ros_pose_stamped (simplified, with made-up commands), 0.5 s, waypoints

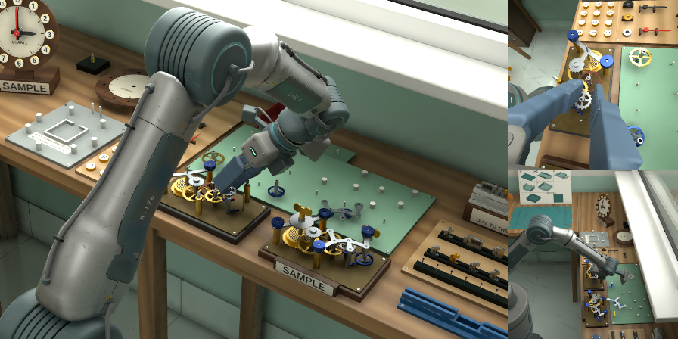R 579 -36 42, -1 62 -79, 90 -34 -27, 18. Base. Camera -617 -438 934, 79 24 -56, 32 -95 5
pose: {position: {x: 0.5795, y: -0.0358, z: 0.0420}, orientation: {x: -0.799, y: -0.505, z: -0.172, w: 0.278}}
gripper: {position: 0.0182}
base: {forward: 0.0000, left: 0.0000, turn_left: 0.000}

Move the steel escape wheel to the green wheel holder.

pose: {position: {x: 0.5796, y: -0.0359, z: 0.0770}, orientation: {x: -0.799, y: -0.505, z: -0.172, w: 0.277}}
gripper: {position: 0.0101}
base: {forward: 0.0000, left: -0.0002, turn_left: 0.000}
